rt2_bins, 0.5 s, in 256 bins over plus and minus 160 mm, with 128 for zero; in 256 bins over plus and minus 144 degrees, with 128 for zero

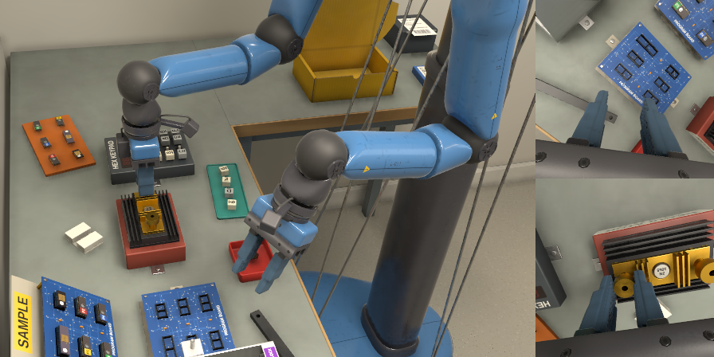R 515 -26 97, 0 0 -100, 2 100 0, 24. L 395 293 149, 43 11 -90, 52 -84 15, 40. Base. Camera 633 949 895, -28 -73 -62, -95 29 8

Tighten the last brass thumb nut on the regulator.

0 128 128 128 128 128 71 223 128 128 128 128 128 128 147 128 128 128
